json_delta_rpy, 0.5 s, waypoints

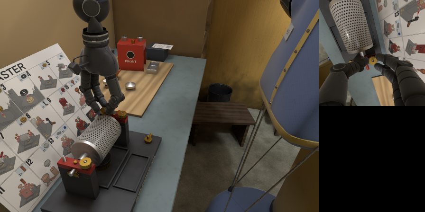R 656 184 949, 0 0 -100, 91 -42 0, 15, tips 0 -19 176, 15 18 178, -15 18 178. Camera 420 673 1293, 13 -83 -55, -98 -18 3

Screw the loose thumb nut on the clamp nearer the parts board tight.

{"arm": {"position": {"x": -0.1, "y": 0.3, "z": 0.0}, "rotation": {"roll": 0.0, "pitch": 0.0, "yaw": -0.1}, "grip": 0.02, "thumb": {"thumb_x": 0.0, "thumb_y": 6.1, "thumb_z": -1.6}, "index": {"index_x": 0.0, "index_y": -5.9, "index_z": 0.1}, "middle": {"middle_x": 0.0, "middle_y": -5.2, "middle_z": -1.6}}}
